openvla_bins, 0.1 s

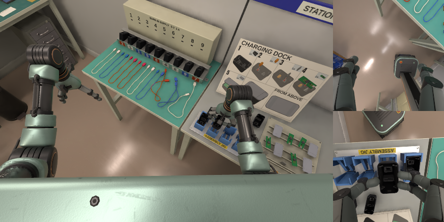R 257 54 806, -3 49 87, -84 -49 24, 34, tips 0 -26 129, 12 25 130, -12 25 131. L -367 -54 705, 0 48 88, 100 -1 1, 126, tips 0 75 145, 12 -74 147, -12 -74 147. Base. Camera 1645, 0 -47 -88

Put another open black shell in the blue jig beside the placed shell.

128 128 128 128 128 128 39 128 128 128 128 128 128 128 128 128 128 128 128 128 128 128 255 128 128 128 128 128 128 128 128 128 128 128 128
